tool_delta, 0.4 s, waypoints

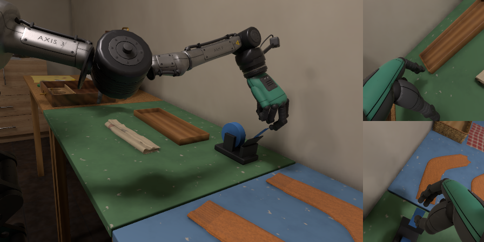R 254 194 663, 12 91 39, 61 24 -76, 26, tips 15 26 124, 24 67 125, 6 67 125, -10 40 66, -22 39 60. L -265 261 1028, 16 98 9, -89 18 -42, 95, tips 15 8 124, 23 -99 126, 6 -104 125, -10 -40 66, -22 -39 60. Base. Camera 1120, 3 31 95, 100 -8 0

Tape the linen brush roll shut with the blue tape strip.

R491504521500500500501t500500500i500500500m500500500r500500500l500500500 L500500500500500500477t500489500i500508499m500514500r501500500l501500501 B500500500
